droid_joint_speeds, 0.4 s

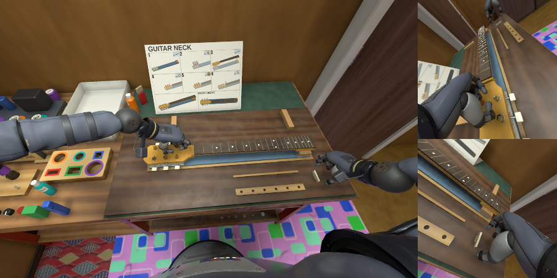R joints -22 111 -42 123 154 27 -46, 333 -457 906, 0 0 -100, 100 -9 0, 36, tips 15 11 125, 15 82 126, 6 43 74, -10 40 66, -22 39 60. L joints 80 36 -107 95 100 -33 -33, 495 51 921, 1 -2 -100, -16 99 -2, 10, tips 18 -30 106, 18 -65 108, 6 -44 74, -10 -40 66, -21 -39 60. Torso joints 789. Base. Head -9 54. Camera 122 -11 1492, 58 -9 -81, -16 -99 0

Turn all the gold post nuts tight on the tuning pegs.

[0.00, 0.00, 0.00, 0.01, 0.00, 0.01, 0.00, 0.62, 0.000, 0.000, 0.000, 0.000, 0.000, 0.000, 0.000, 0.000, 0.000, 0.000, 0.000, 0.000, 0.000, 0.000, 0.000, -0.36, 0.17, 0.37, 0.47, -1.87, -0.29, 2.31, 0.90, 0.000, 0.000, 0.000, 0.000, 0.000, 0.000, 0.000, 0.000, 0.000, 0.000, 0.000, 0.000, 0.000, 0.000, 0.000, 0.000, 0.000, 0.000, 0.000, 0.00, 0.00]
